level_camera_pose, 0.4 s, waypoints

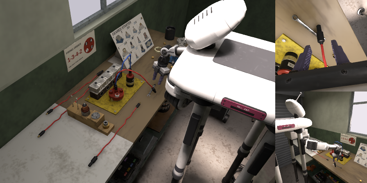R 168 1040 1227, -19 97 -12, 57 1 -82, 46. Base. Camera 1145, 3 68 73, 100 -4 0
R542760557481597488557501418046 B500500500

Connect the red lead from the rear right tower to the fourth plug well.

R539776555482597482561497421038
